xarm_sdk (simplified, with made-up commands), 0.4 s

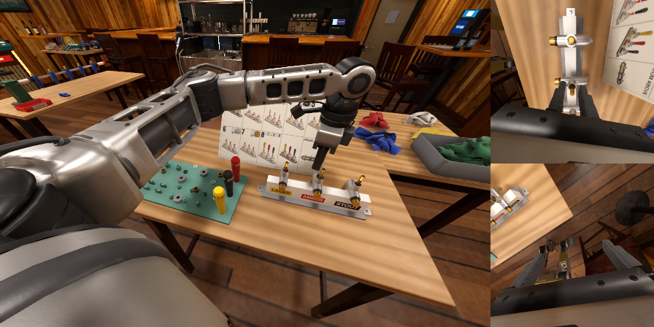R 377 -282 311, 0 0 -100, 0 -100 0, 110. L 496 72 165, 1 0 -100, 100 7 1, 25. Base. Head 34 42. Camera 109 47 460, 61 42 -67, 57 -82 0
right.set_servo_cartesian([376.9, -281.7, 310.5, -179.9, 0.1, 0.0])
right.set_gripper_position(850)
left.set_servo_cartesian([496.2, 72.0, 165.3, 179.7, 0.0, 94.3])
left.set_gripper_position(194)
base.move(0.0, 0.0, 0.0)
head.move(34.5, 42.1)

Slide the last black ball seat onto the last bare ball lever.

right.set_servo_cartesian([376.8, -281.4, 310.6, -180.0, 0.0, 0.0])
left.set_servo_cartesian([466.2, 155.9, 192.7, 180.0, 0.0, 89.4])
base.move(-0.1, 0.0, 0.0)
head.move(34.4, 42.0)
